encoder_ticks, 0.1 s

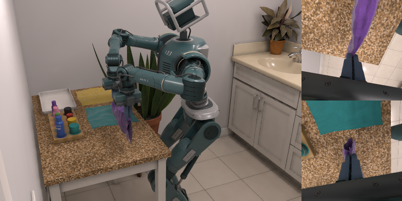R joints 107 -8 -100 77 -71 83 -18, 398 129 159, 0 -1 -100, -98 -20 0, 2. L joints 118 75 -111 123 99 -91 -31, 359 319 158, 0 0 -100, -98 -21 0, 2. Torso joints 362. Base. Camera 483 1551 785, -16 -90 -40, -98 18 -1
3260,1952,916,2925,1238,2990,1838,2,3389,2900,785,3448,3177,1007,1698,2,362,0,0,2048

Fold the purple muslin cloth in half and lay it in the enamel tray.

3260,1953,916,2925,1238,2989,1838,0,3389,2899,785,3448,3177,1007,1699,0,362,14,-25,2048
